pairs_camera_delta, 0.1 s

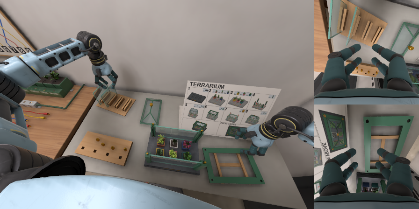R 391 177 511, 0 59 80, -2 80 -59, 46, tips 19 -31 131, 19 31 131, -19 30 131, -19 -30 131. L -260 -109 617, 1 61 79, 100 -3 1, 24, tips 19 20 131, 19 -21 131, -19 -20 131, -19 20 131. Base. Head 15 53. Camera 636, 0 -60 -80

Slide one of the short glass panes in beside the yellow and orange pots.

R: position x=+0 y=+0 z=+0 rotation rx=-0.1 ry=+0.0 rz=+0.0 grip=-1 thumb thumb_x=+0 thumb_y=+0 thumb_z=+0 index index_x=+0 index_y=+0 index_z=+0 middle middle_x=+0 middle_y=+0 middle_z=+0 ring ring_x=+0 ring_y=+0 ring_z=+0 | L: position x=-55 y=-30 z=+28 rotation rx=+1.0 ry=+7.0 rz=+10.1 grip=+1 thumb thumb_x=+0 thumb_y=+0 thumb_z=+0 index index_x=+0 index_y=-1 index_z=+0 middle middle_x=+0 middle_y=-1 middle_z=+0 ring ring_x=+0 ring_y=+1 ring_z=+0 | base forward=+0 left=+0 turn_left=+0.0
